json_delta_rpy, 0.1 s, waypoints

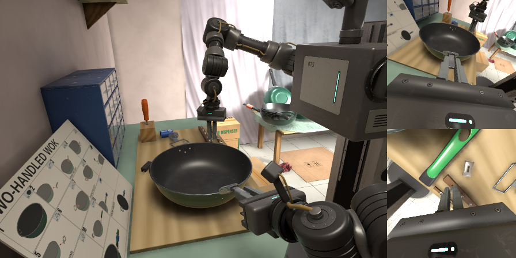R 479 -165 79, 0 2 -100, 88 -48 -1, 7. L 528 326 152, 20 -94 -29, -98 -21 0, 13. Base. Camera 695 733 475, -14 -92 -36, -98 17 -5

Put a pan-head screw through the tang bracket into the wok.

{"right": {"position": {"x": 12.2, "y": 47.7, "z": 62.1}, "rotation": {"roll": 9.6, "pitch": -0.8, "yaw": 4.7}, "grip": 0.00}, "left": {"position": {"x": -0.7, "y": -0.5, "z": 0.4}, "rotation": {"roll": 0.3, "pitch": 0.6, "yaw": 0.0}, "grip": 0.00}}
